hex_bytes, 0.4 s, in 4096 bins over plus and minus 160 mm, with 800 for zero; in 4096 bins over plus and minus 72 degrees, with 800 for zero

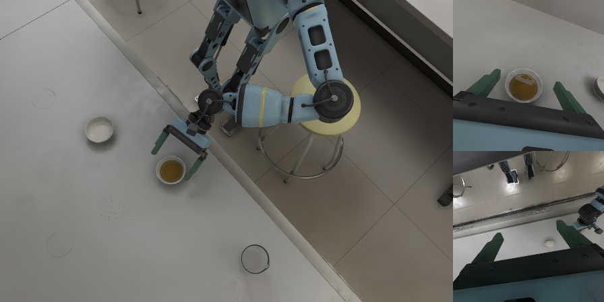R -104 608 733, 0 100 0, 66 0 -75, 110. L -99 964 309, -53 50 -68, -79 -1 61, 110. Camera 1919, 5 94 34, 100 -6 0

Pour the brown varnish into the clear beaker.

80080080080080080000078B7E78DC800800800000
